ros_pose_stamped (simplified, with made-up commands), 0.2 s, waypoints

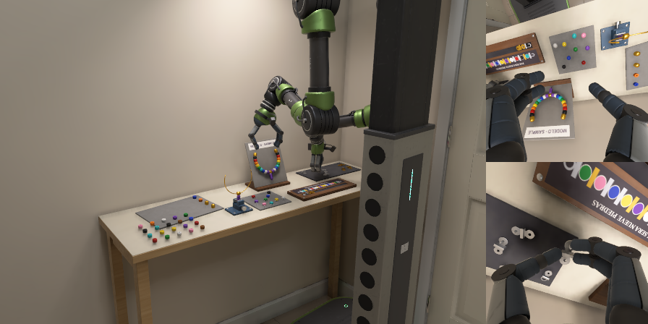R 383 -172 844, -5 -1 -100, -44 90 2, 12, tips 0 -16 129, 12 13 130, -12 15 130. L 363 170 1033, -3 -6 -100, 40 91 -7, 66, tips 0 42 142, 12 -41 144, -12 -41 144. Base. Camera -921 1343 1487, 74 -61 -29, -63 -77 -1
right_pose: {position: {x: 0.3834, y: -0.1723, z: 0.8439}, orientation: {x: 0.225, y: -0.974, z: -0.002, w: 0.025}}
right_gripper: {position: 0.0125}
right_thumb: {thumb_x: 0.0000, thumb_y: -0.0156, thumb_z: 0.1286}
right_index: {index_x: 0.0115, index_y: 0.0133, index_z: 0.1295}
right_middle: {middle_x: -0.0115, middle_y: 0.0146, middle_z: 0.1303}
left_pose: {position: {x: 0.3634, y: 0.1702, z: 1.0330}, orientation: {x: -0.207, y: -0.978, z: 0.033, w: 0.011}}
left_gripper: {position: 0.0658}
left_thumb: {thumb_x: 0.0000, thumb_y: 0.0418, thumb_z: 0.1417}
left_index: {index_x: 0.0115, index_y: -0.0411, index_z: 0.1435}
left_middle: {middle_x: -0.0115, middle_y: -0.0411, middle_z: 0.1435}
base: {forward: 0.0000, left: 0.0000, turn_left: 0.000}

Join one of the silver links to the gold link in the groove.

right_pose: {position: {x: 0.3529, y: -0.1391, z: 0.8490}, orientation: {x: 0.400, y: -0.916, z: 0.002, w: 0.026}}
right_gripper: {position: 0.0104}
right_thumb: {thumb_x: 0.0000, thumb_y: -0.0144, thumb_z: 0.1281}
right_index: {index_x: 0.0115, index_y: 0.0131, index_z: 0.1294}
right_middle: {middle_x: -0.0115, middle_y: 0.0130, middle_z: 0.1296}
left_pose: {position: {x: 0.3528, y: 0.1743, z: 1.0114}, orientation: {x: -0.263, y: -0.964, z: 0.034, w: 0.004}}
left_gripper: {position: 0.0457}
left_thumb: {thumb_x: 0.0000, thumb_y: 0.0304, thumb_z: 0.1295}
left_index: {index_x: 0.0115, index_y: -0.0299, index_z: 0.1305}
left_middle: {middle_x: -0.0115, middle_y: -0.0299, middle_z: 0.1305}
